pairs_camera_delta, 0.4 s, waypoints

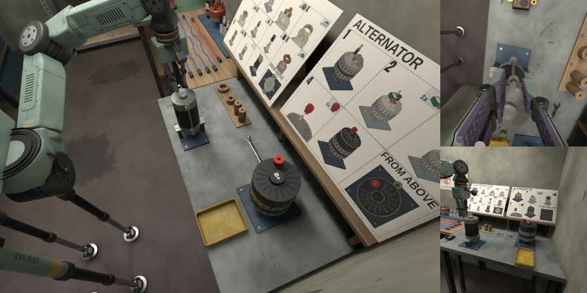R -132 -206 716, 4 57 82, 85 -44 27, 22. Base. Camera 679, -4 -57 -82

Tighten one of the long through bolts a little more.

position x=+0 y=+2 z=+4 rotation rx=+0.1 ry=+0.8 rz=+1.2 grip=-21 | base forward=+0 left=+0 turn_left=+0.0
